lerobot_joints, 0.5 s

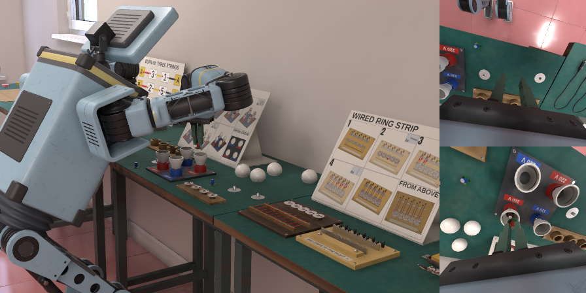R joints 139 33 -96 117 97 -81 53, 456 -93 117, 12 8 -99, -50 87 0, 9. L joints 125 57 -74 137 104 -101 78, 358 221 134, 0 0 -100, 7 100 0, 28. Torso joints 323. Base. Camera -726 -1790 603, 58 78 -24, 80 -60 1
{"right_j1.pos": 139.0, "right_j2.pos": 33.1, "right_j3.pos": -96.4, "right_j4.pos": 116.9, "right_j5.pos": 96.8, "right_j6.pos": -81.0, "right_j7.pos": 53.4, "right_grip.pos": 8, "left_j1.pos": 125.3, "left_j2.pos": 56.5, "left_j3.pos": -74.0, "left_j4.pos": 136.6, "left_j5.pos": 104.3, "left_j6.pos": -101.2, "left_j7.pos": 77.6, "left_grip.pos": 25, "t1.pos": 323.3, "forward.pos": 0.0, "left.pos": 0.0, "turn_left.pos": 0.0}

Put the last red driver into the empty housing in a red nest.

{"right_j1.pos": 142.5, "right_j2.pos": 20.2, "right_j3.pos": -95.9, "right_j4.pos": 121.7, "right_j5.pos": 98.8, "right_j6.pos": -81.0, "right_j7.pos": 91.0, "right_grip.pos": 0, "left_j1.pos": 125.3, "left_j2.pos": 56.5, "left_j3.pos": -74.1, "left_j4.pos": 136.6, "left_j5.pos": 104.2, "left_j6.pos": -101.2, "left_j7.pos": 77.6, "left_grip.pos": 25, "t1.pos": 323.4, "forward.pos": 0.0, "left.pos": 0.0, "turn_left.pos": 0.0}
